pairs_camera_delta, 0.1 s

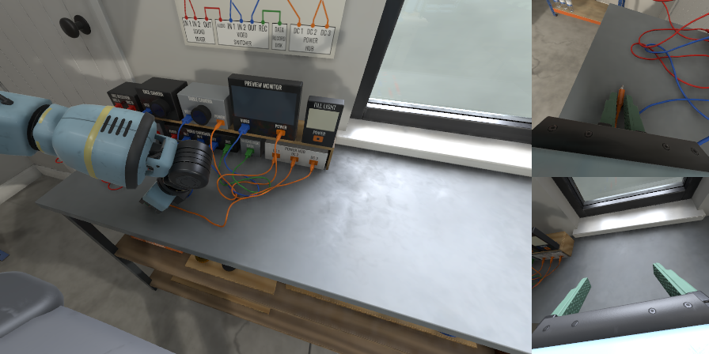R 432 6 227, 10 0 100, 99 11 -10, 110. L -279 53 527, -68 36 63, 26 -69 67, 14. Base. Head 17 46. Camera 430, 0 -70 -72

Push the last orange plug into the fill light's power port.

L: position x=+0 y=+0 z=+0 grip=-14 | base forward=+0 left=+0 turn_left=+0.0
